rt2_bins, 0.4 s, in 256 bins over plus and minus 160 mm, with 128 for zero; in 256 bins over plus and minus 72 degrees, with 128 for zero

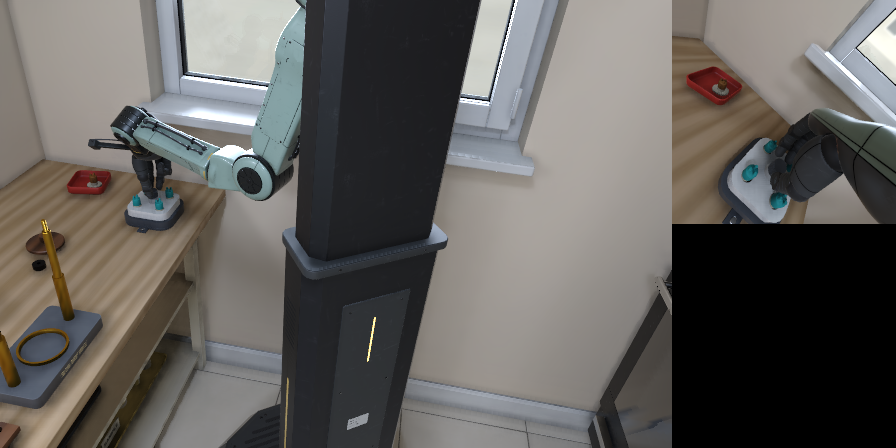R 561 253 90, -1 -1 -100, 90 -43 0, 24, tips 20 35 148, 31 78 150, 7 78 150, -13 50 71. Base. Camera -738 393 841, 73 -39 -56, -43 -90 8

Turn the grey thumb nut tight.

0 128 128 129 128 127 176 196 128 127 128 128 128 128 129 129 128 128 128 132 128 128 128
